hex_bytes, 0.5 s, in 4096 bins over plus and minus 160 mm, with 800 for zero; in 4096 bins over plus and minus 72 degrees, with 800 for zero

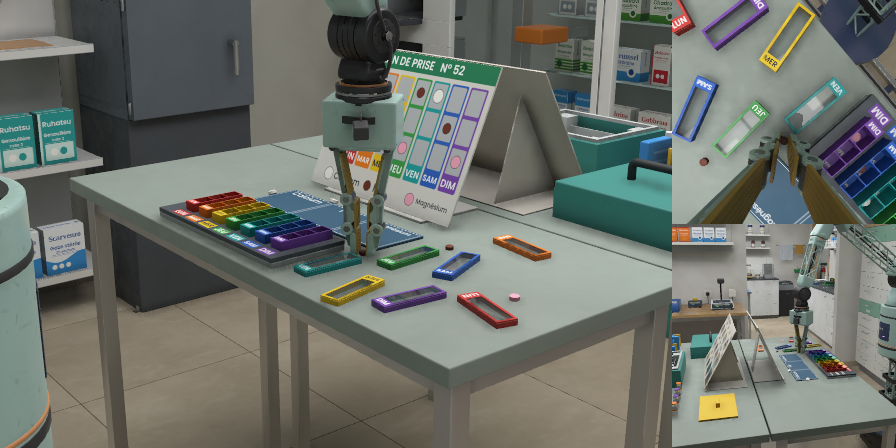R 41 520 1562, 0 100 0, -97 0 22, 13. Base. Camera 546, 0 30 95, 100 1 0

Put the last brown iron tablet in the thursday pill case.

689A9158E8008017A6ED7800800800
